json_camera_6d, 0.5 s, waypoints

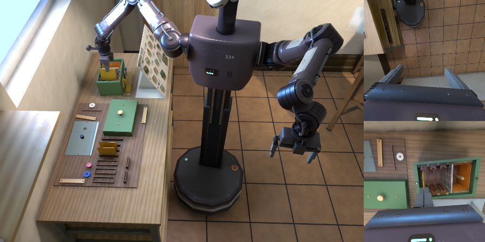R -442 -308 1806, -7 63 77, -4 -77 63, 1. L 362 118 1015, 1 63 77, 98 16 -14, 110. Base. Camera 2266, -1 -63 -77
{"right": {"position": [-0.442, -0.308, 1.806], "rotation": [-0.997, -0.013, -0.079, -0.040, -0.774, 0.632], "gripper": 0.001}, "left": {"position": [0.362, 0.118, 1.015], "rotation": [0.206, -0.759, 0.617, 0.979, 0.155, -0.135], "gripper": 0.110}, "base": [0.000, 0.000, 0.000]}

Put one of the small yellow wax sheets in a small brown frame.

{"right": {"position": [-0.444, -0.303, 1.812], "rotation": [-0.998, -0.012, -0.063, -0.031, -0.775, 0.631], "gripper": 0.000}, "left": {"position": [0.362, 0.117, 1.015], "rotation": [0.206, -0.758, 0.619, 0.979, 0.156, -0.135], "gripper": 0.110}, "base": [0.000, 0.000, 0.000]}
